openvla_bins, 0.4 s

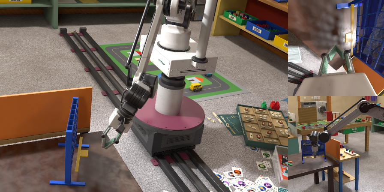R -151 191 1476, -51 77 38, -86 -42 -30, 0. Camera 970, 12 -88 -47

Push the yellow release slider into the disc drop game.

123 136 130 128 128 128 1
